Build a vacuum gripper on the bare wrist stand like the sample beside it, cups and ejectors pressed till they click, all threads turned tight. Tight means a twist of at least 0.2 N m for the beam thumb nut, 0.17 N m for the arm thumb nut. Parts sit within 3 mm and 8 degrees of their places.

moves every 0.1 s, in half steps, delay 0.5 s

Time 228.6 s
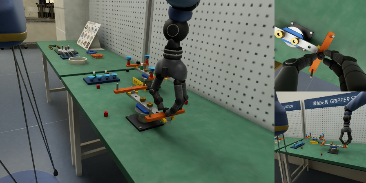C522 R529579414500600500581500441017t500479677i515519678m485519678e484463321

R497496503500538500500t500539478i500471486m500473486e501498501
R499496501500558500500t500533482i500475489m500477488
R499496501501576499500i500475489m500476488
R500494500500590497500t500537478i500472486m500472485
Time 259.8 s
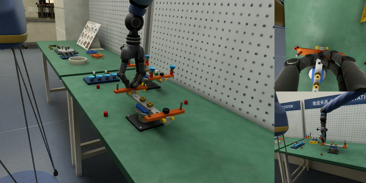C522 R496579468500600500586500552009t500483676i515517678m485512677e516457370

R496496501500492500500t500502500i500498500m500499500
R497496500500478500500t500499500i500501500m500501500e499496496
R499496501500460500500t500498500i500502500m500502500
R499496501500434500500t500497499i500503499m500503499
R499494501500414500500t500496499i500505499m500508499e497492494
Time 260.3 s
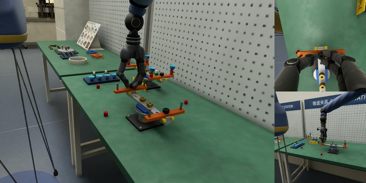C522 R496579468500600500591500541009t500483676i515517678m485512677e516457370

R497494503499404499500t500496500m500510500
R497494503499402499500i500501500m500509500
R499494501500404500500m500503501e497494494
R500496500500404500500
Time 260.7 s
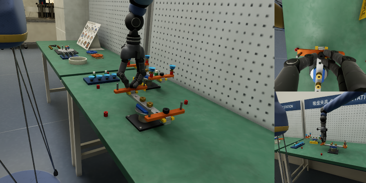C522 R496579468500600500583500556013t500481677i515519678m485514678e516456370

R500498500500404500500e499490501
R499500501499404499500m500499500
R500496503499404499500
R499496501497404500500e500496497
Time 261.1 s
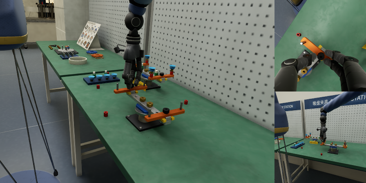C522 R497579469500600500529500596024t500476676i515523677m485523677e516455371

R499496501499404501500
R497498503500404500500e499494499
R497498503500404500500
R497496503499404499500e500492497
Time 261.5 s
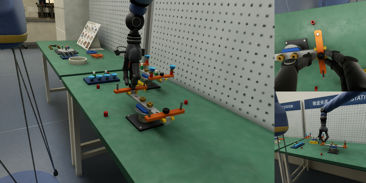C522 R497579469500600500458500591024t500476677i515523678m485523678e516453371

R497496503499406499500
R497498503500404500500e499494499
R497498503500404500500
R496496501500404500500e499492499
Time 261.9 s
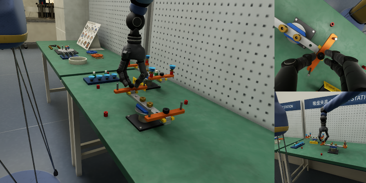C522 R497579469500600500408500539024t500476677i515523678m485523678e516451372

R496496501499404499500
R496496501499404499500e500492500
R496498501500404500500
R496498501500406500500e497494494
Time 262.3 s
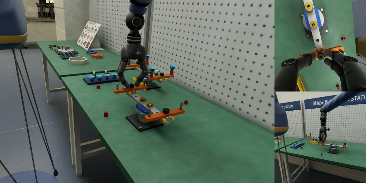C522 R497579469500600500405500468024t500476677i515523678m485523678e517449373

R494498500500404500500
R496496501497404500500e501490501
R496496501499404499500
R496498501500404500500e499492501
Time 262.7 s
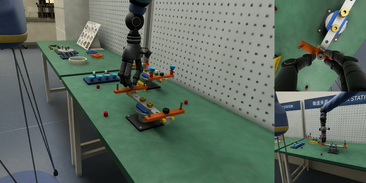C522 R497579469500600500451500413024t500476677i515523678m485523678e517447374

R496500498499404501500
R497498500500404500500
R496500498500404500500e497496494
R496500498500408500500
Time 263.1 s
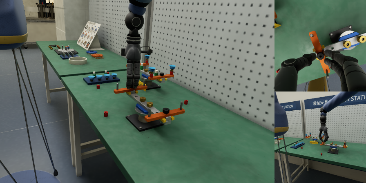C522 R497579469500600500521500402024t500476677i515523678m485523678e517445375

R497498500499422499500
R497498500499442499500
R499498501500470500500
hold
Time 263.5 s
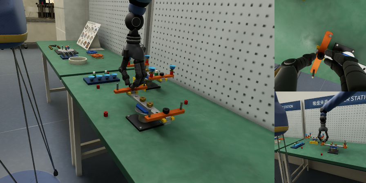C522 R496579469500600500581500441024t500476677i515523678m485523678e517444376

hold
Rt500501500
R496498501t500505500i500496500m500495500
hold
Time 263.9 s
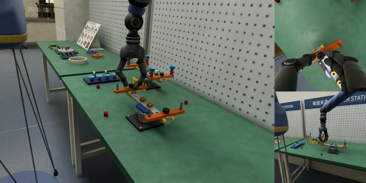C522 R496579469500600500600500496024t500476677i515523678m485523678e517443377

R496496501t500505500i500496500m500495500
R496496501500502500500t500499500i500496501m500495500
R497498500500504500500i500496501m500495500
R497498500500504500500i500501500m500495500e499496499
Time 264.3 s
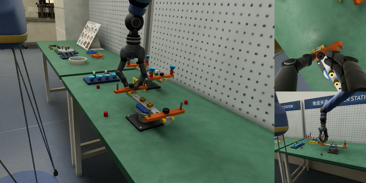C522 R497579469500600500600500499023t500477677i515522678m485523678e517443376

R497498500500510500500t500505499i500497499m500498499
R496496501500520500500t500512496i500493497m500494497
R496498501500538500500t500513496i500491497m500493497
R497498503500556500500t500513495i500490496m500491496
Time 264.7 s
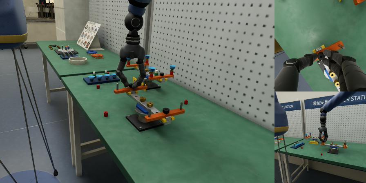C522 R496579469500600500600500498016t500479677i515518678m485517678e517443376

R499496501500574500500t500513495i500488496m500490496e499508499
R499496501500588500500t500515493i500487495m500489495
R499496501500592500500t500517492i500486494m500488495
R499496501500592500500t500518492e497514491
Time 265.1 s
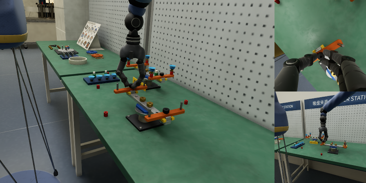C522 R496579469500600500599500486012t500481676i515517678m485515678e517442376

R499496501500592500500
R499496501501594499500e497508494
R499496501500594497500
R499496501500594500500
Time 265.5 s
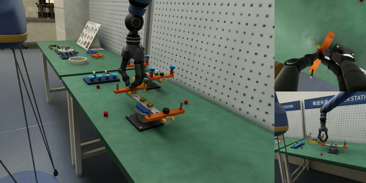C522 R496579469500600500575500434011t500482676i515516678m485514677e517444376

R500496500500596500500e498510486
R499496499500596500500
R499496499500596500500e497508494
R499496499500598500500
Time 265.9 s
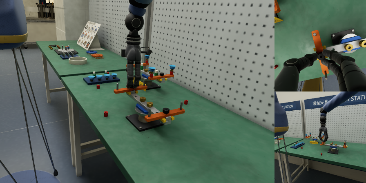C522 R496579470500600500514500401010t500482676i515516677m485514677e517446375

R499496499500598500500
R499496499501598499500e496510490
R499496499501596499500
R497496497500596500500
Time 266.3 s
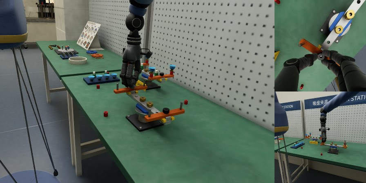C522 R497580470500600500445500417010t500482676i515516677m485513677e517448375

R497496497500596500500e497508494
R496496498500596500500
R496496498500594500500
R496496498500592500500e497508494
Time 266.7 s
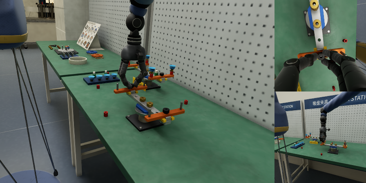C522 R497580469500600500403500476010t500482676i515516677m485514677e517450373

R496496498500594500500
R496496498500594500500
R496496498500592500500
R494496500500592500500e497506494
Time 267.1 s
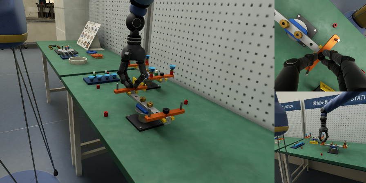C522 R497580469500600500411500547010t500482676i515516677m485514677e516452372

R494496500501594499500
R494496500501594499500e496504493
R494496500500594500500
R496496501500594500500
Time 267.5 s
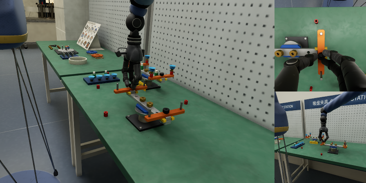C522 R497580468500600500463500593010t500482676i515516677m485514677e516454371

R496496501500592500500e499510493
R496496501500586500500
R496498501501572499500e499504493
R496496501501548499500
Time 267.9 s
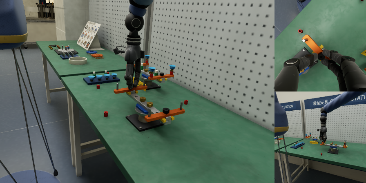C522 R497580468500600500532500595010t500482676i515516677m485514677e516455370

R499496501500522500500
Rt500516493i500487495m500490496
Rt500513494i500490496m500492497
Rt500515494i500488496m500491497
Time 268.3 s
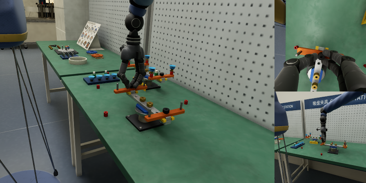C522 R496580468500600500584500555010t500482676i515516677m485514677e516457370

Rt500509497i500493498m500495498
R497496500500496500500t500501500i500499500m500499500
R497496500500486500500t500499500i500501500m500501500
R497496500500472500500t500498500i500502500m500503500
R499496501500452500500t500497499i500503499m500504499
R499494501499428499500i500503499e500494500
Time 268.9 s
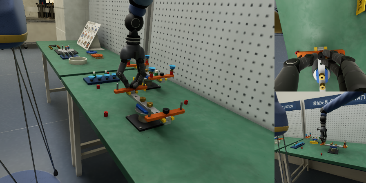C522 R496580469500600500591500541011t500482676i515516677m485514677e516457370

R499494501499410499500m500503500
R499494501500404500500t500499500m500504500e497492494
R499496501500404500500t500499501i500501501m500503501
R499496501500404500500t500499501m500503501e499490499
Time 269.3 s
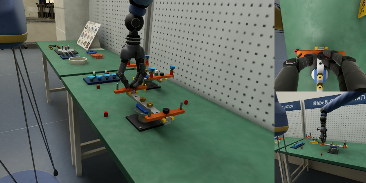C522 R496579468500600500586500551015t500480677i515519678m485515678e516457370

R499498501497404500500
R499496501499404499500
R499498501500404500500e497496494
R499496501500404500500i500501500
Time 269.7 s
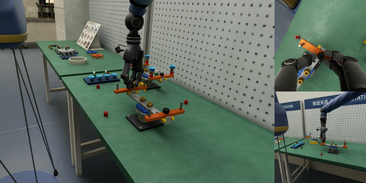C522 R497579468500600500540500592021t500477676i515521677m485520677e516455370

R499496501499404499500
R497498503499404499500e500496500
R497498503499406501500
R497496503499406501500e500488500
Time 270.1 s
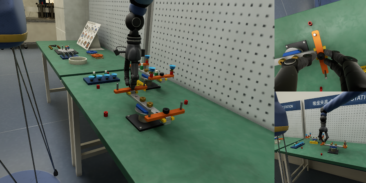C522 R497579469500600500468500595023t500476677i515522678m485522678e516454371

R497496503500404500500
R497496503499404499500
R496498501499404499500e500494497
R497498503500404500500
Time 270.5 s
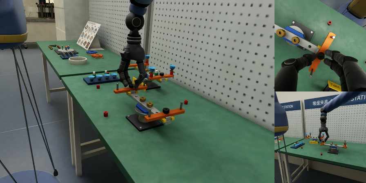C522 R497579469500600500413500549024t500476677i515523678m485522678e516452372

R497498503500404500500e499494499
R496498501500404500500
R496496501500404500500e499492501
R496496501500404500500
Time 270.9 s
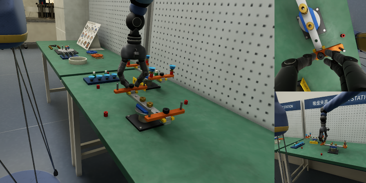C522 R497579469500600500402500480024t500476677i515523678m485522678e517450373

R496496501499404499500
R494498500499404499500e500492500
R496498501500404500500
R497498500500404500500
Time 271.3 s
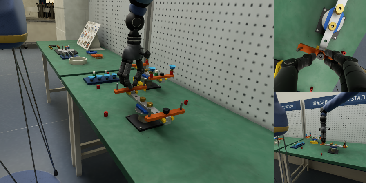C522 R497579469500600500441500419024t500476677i515523678m485522678e517448374

R497498500500404500500e497494497
R497496500500404500500
R494498500499404499500
R494500500499404499500e500494500
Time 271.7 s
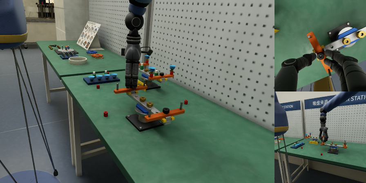C522 R497579469500600500510500400024t500476677i515523678m485522678e517446375

R497500500499412501500
R499498499499430501500
R497500500500454500500
R497498500500480500500
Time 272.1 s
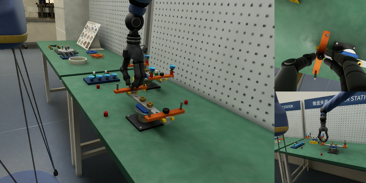C522 R497579469500600500574500432024t500476677i515523678m485522678e517444375

hold
hold
hold
Rt500505500i500495500m500495500
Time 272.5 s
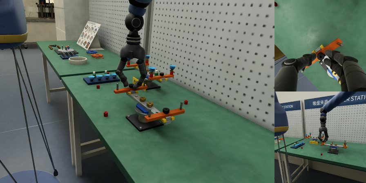C522 R496579469500600500600500490024t500476677i515523678m485522678e517443376

R496498501
Rt500505500i500495500m500495500
R497496500501502499500t500500499i500494500m500495500
R497496500501504499500t500499500i500494500m500495500
R497498500499504499500i500499500m500495500
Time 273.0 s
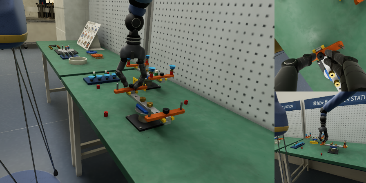C522 R496580469500600500600500499024t500476677i515523678m485522678e517443376

R496498501499510499500t500505499i500496498m500498499e501494504
R496498501500518500500t500512495i500491496m500494497
R497498503500538500500t500518493i500486495m500489495
R497496503500558500500t500513495i500489496m500491497
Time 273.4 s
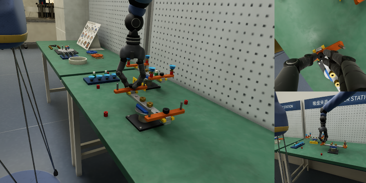C522 R496580469500600500600500498015t500480677i515518679m485517678e517443376

R497496503500574500500t500514494i500488495m500491496
R497496503500586500500t500515494i500486495m500490496e499508490
R499496501501592499500t500517493i500485494m500488495
R500496503501594499500t500518492i500484493
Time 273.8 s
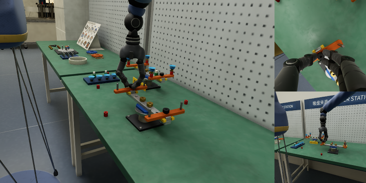C522 R496580469500600500600500490012t500481676i515516678m485515678e517442377

R500496503500594500500i500484494e499508493
R500496503500594500500
R500496503501596499500
R500496500501598499500e496510487
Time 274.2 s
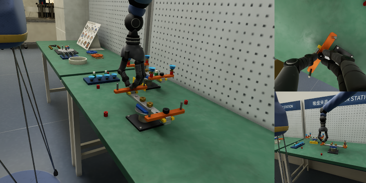C522 R496580469500600500581500441010t500482676i515516678m485513677e517444377

R500496500500598500500
R500496500500598500500
R500496500501596499500e496508484
R500496500501596499500
